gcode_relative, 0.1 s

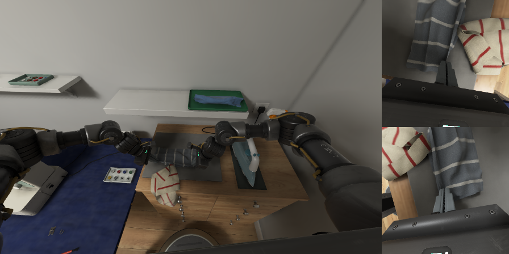R 480 -54 896, 19 38 -90, 98 -15 14, 2. L 512 155 897, 6 -42 -90, -98 15 -14, 2. Base. Head -5 45. Camera 132 -7 1525, 70 -6 -71, -9 -100 0

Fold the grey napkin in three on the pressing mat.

T1 G91 G1 X-0.7 Y0.5 Z0.5 A0.0 B0.0 C0.0 S18.7
T2 G91 G1 X0.6 Y-0.3 Z0.1 A0.4 B-0.1 C0.0 S18.8
